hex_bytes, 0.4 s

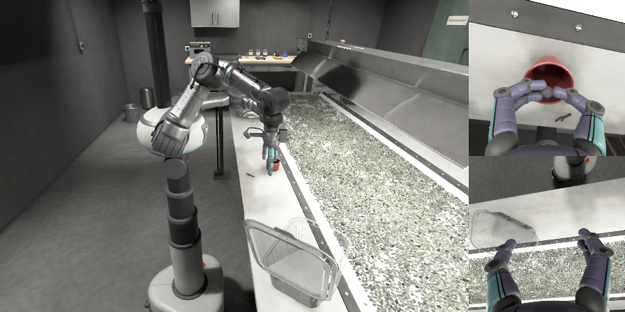R 94 345 615, 0 100 0, 1 0 100, 74, tips 0 -43 96, 8 42 97, -8 42 97. L 173 540 1000, 0 100 0, 15 0 -99, 8, tips 0 11 84, 8 -6 85, -8 -9 85. Camera 1492, 0 46 89, 100 -1 0

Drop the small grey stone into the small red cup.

849B7BA0B80A8029F97A78008997918007527908007527907DC7B66FB800800800CB98008418038007A88028007BF803
